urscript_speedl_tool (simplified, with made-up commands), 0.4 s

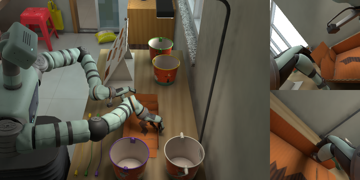R 112 1015 950, 22 98 -5, 95 -22 -23, 0, tips 10 35 102, 18 41 105, 1 45 105. L -15 968 1129, 58 80 12, -70 57 -43, 71, tips 11 25 96, 14 -60 104, 3 -57 105. Base. Camera 1041, 0 63 78, 100 0 0

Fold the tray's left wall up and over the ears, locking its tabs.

right: speedl(in_tool([0.000, 0.000, 0.000, 0.00, 0.00, 0.00]), a=5)
right: rq_move(255)
right: set_thumb([0.000, 0.000, 0.000])
right: set_index([0.000, 0.000, 0.000])
right: set_middle([0.000, 0.000, 0.000])
left: speedl(in_tool([0.033, -0.037, 0.023, 0.04, 0.04, 0.05]), a=5)
left: rq_move(32)
left: set_thumb([0.000, 0.000, 0.000])
left: set_index([0.000, 0.000, 0.000])
left: set_middle([0.000, 0.000, 0.000])
set_base([0.000, 0.000, 0.000])
